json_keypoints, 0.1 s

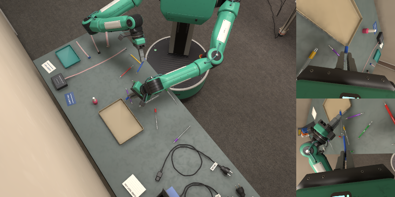R 527 -201 198, 61 30 -73, -62 -39 -68, 6. L 705 -238 78, 1 -65 -76, -28 -73 62, 10. Camera 1372 -21 1472, -43 -8 -90, -17 99 0
{"right": {"points": [454.2, -237.3, 286.0, 535.2, -196.0, 206.7, 519.3, -206.0, 189.3]}, "left": {"points": [703.6, -159.4, 168.7, 700.6, -248.6, 87.1, 709.0, -226.8, 68.5]}}

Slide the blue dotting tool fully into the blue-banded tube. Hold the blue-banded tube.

{"right": {"points": [460.5, -239.9, 287.1, 539.3, -201.1, 204.7, 526.2, -208.0, 191.3]}, "left": {"points": [696.5, -181.0, 173.3, 699.0, -266.8, 88.3, 702.8, -245.1, 71.1]}}
